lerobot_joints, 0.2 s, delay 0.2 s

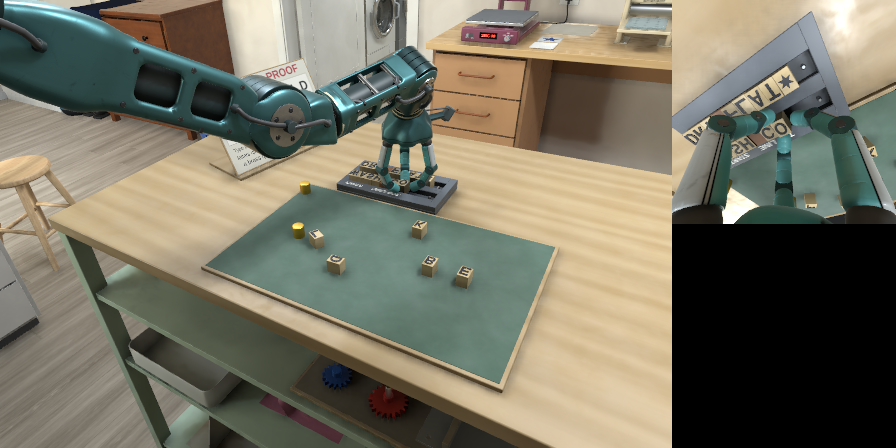R joints 19 51 45 30 -69 130, 667 -143 39, 0 0 -100, -89 -46 0, 25, tips 0 -21 152, 15 9 150, -20 11 153. Torso joints 689. Base. Camera -90 -481 494, 69 46 -55, 52 -85 -6
{"j1.pos": 18.5, "j2.pos": 51.3, "j3.pos": 44.6, "j4.pos": 29.9, "j5.pos": -68.5, "j6.pos": 129.6, "grip.pos": 17, "thumb_x.pos": 0.0, "thumb_y.pos": -21.2, "thumb_z.pos": 151.9, "index_x.pos": 15.4, "index_y.pos": 8.9, "index_z.pos": 150.1, "middle_x.pos": -19.8, "middle_y.pos": 11.4, "middle_z.pos": 152.6, "t1.pos": 688.8, "forward.pos": 0.0, "left.pos": 0.0, "turn_left.pos": 0.0}

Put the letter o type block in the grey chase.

{"j1.pos": 18.5, "j2.pos": 51.2, "j3.pos": 45.3, "j4.pos": 29.8, "j5.pos": -68.9, "j6.pos": 129.9, "grip.pos": 19, "thumb_x.pos": 0.0, "thumb_y.pos": -23.2, "thumb_z.pos": 151.8, "index_x.pos": 17.8, "index_y.pos": 9.6, "index_z.pos": 150.2, "middle_x.pos": -21.6, "middle_y.pos": 12.4, "middle_z.pos": 152.0, "t1.pos": 688.8, "forward.pos": 0.0, "left.pos": 0.0, "turn_left.pos": 0.0}
